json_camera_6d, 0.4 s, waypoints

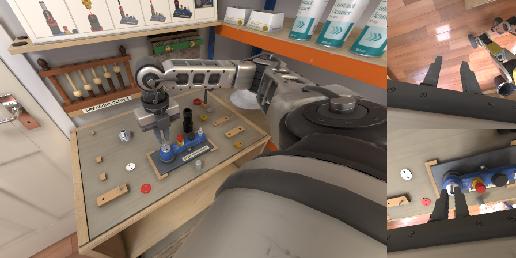R -97 29 480, 0 72 70, 84 -37 39, 12. L -407 263 63, 0 72 70, 100 -4 5, 35. Base. Head -49 44. Camera 472, 0 -72 -69
{"right": {"position": [-0.097, 0.029, 0.480], "rotation": [-0.541, -0.586, 0.603, 0.841, -0.374, 0.391], "gripper": 0.012}, "left": {"position": [-0.407, 0.263, 0.063], "rotation": [-0.064, -0.696, 0.715, 0.998, -0.043, 0.047], "gripper": 0.035}, "base": [0.000, 0.000, 0.000], "head": [-0.854, 0.768]}

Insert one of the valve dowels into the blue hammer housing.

{"right": {"position": [-0.096, 0.019, 0.472], "rotation": [-0.538, -0.586, 0.606, 0.843, -0.377, 0.384], "gripper": 0.012}, "left": {"position": [-0.407, 0.264, 0.063], "rotation": [-0.072, -0.695, 0.715, 0.997, -0.048, 0.054], "gripper": 0.035}, "base": [0.000, 0.000, 0.000], "head": [-0.849, 0.768]}
